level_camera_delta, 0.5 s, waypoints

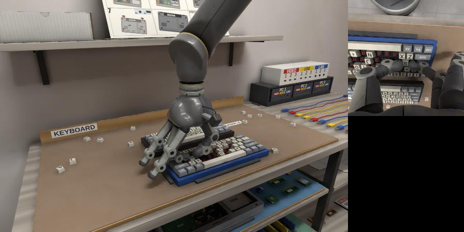R 39 309 515, 0 100 0, -89 0 -46, 10, tips 0 -18 158, 30 120 161, 0 15 160, -30 120 161. Base. Camera 352, -1 35 94, 100 2 0

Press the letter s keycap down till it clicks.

R499492500499500500531t500485500i500505496m500517500r500504497 B500500500
